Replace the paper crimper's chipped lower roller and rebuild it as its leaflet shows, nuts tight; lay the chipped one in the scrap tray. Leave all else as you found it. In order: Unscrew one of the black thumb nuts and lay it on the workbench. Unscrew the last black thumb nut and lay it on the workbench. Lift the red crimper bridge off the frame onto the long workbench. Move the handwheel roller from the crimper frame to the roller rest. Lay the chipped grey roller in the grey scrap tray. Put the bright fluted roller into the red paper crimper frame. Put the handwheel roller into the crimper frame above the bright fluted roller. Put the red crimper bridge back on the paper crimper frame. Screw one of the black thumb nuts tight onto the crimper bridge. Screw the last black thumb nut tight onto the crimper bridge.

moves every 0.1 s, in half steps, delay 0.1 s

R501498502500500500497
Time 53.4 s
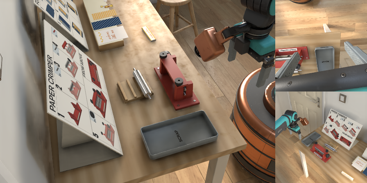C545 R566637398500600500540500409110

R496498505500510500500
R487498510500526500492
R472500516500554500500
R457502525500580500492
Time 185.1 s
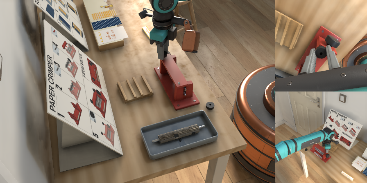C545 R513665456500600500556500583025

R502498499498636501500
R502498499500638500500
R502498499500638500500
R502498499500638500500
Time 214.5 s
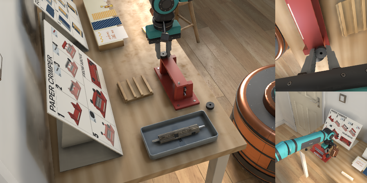C545 R513666456500600500401500488025

R502498499500640500500
R503498501500636500500
R503498501500602500500
hold
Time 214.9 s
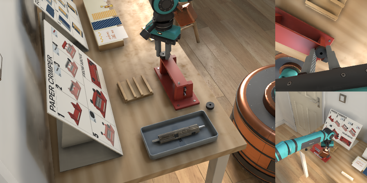C545 R513666456500600500421500562026

R502496499499522498500
R502496499
hold
hold
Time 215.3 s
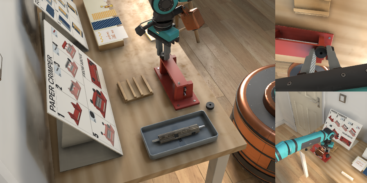C545 R513666456501600500439500579027

R502498499498532501500
R502498499498556501500
R502498499500556500500
R503498501500532500500
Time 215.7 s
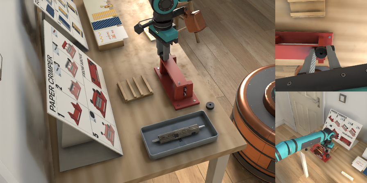C545 R513666456500600500455500589027

hold
hold
hold
R503498501500500500514
hold
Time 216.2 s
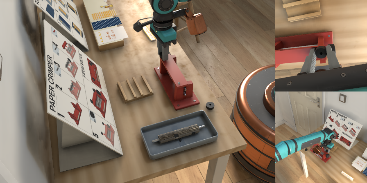C545 R513666456500600500462500593026

hold
R502496499
R502484499
R503462498
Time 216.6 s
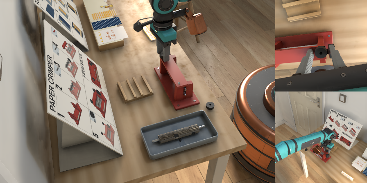C545 R513666456500600500462500593040

R508446493500484500500
R514442485500456500500
R521454476500420500500
R527470470500390500500
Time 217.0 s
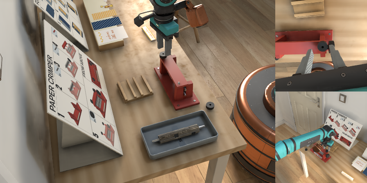C545 R514658454500600500450501587040

R529484467500370500500
R532492463500360500500
R532496463500356500500
R533498462500356500500
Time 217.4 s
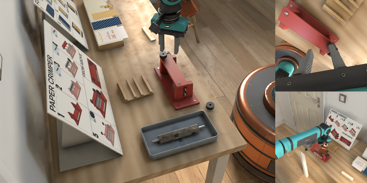C545 R519656449501600500404501529040

R533498462500358500500
R533498462498358501500
R534498459498358501500
R533500462498356501500
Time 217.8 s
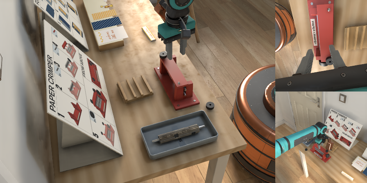C545 R524656442501600500414501448040

R533500462499358503500
R533500462498358501500
R533500462500358500500
R533502462500356500500
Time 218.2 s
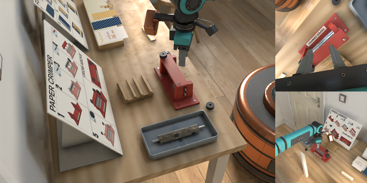C545 R529656436500600500482500402040

R532504463500356500500
R533504462498358501500
R532504463498358501500
R533506462497358499500
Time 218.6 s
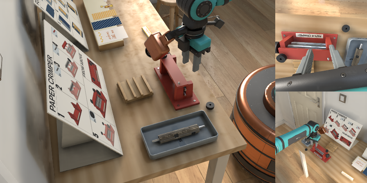C545 R534657429500600501561501421040

R533506462499358498500
R532508463499358498500
R532508463500358500500
R532508463500358500500
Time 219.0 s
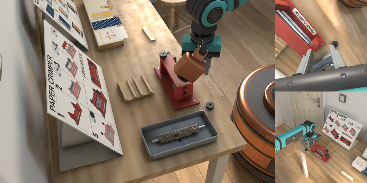C545 R539659422500600500600500493040

R532508463499358498500
R531510466499358498500
R527514468499356498500
R525518471500356500500
